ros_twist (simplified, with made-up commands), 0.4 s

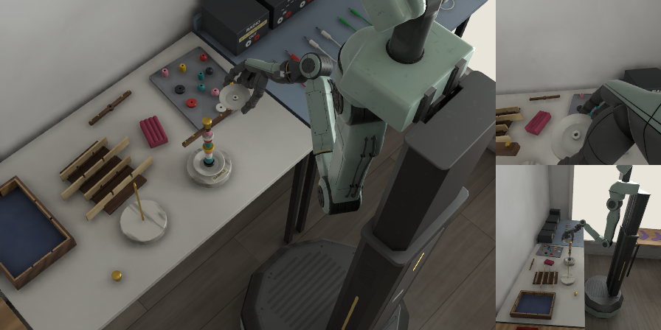R 497 -46 179, 17 65 -74, 97 -25 0, 57, tips 21 5 149, 19 110 150, 8 54 76, -13 50 68. Base. Camera -325 785 1726, 35 -38 -85, -71 -70 2

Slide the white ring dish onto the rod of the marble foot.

twist: {linear: {x: 0.019, y: 0.089, z: 0.193}, angular: {x: 0.02, y: 0.00, z: 0.08}}
gripper: {position: 0.043}
thumb: {thumb_x: 0.000, thumb_y: 0.000, thumb_z: 0.000}
index: {index_x: 0.000, index_y: 0.000, index_z: 0.000}
middle: {middle_x: 0.000, middle_y: 0.000, middle_z: 0.000}
ring: {ring_x: 0.000, ring_y: 0.000, ring_z: 0.000}
cmd_vel: {linear: {x: 0.000, y: 0.000}, angular: {z: 0.000}}
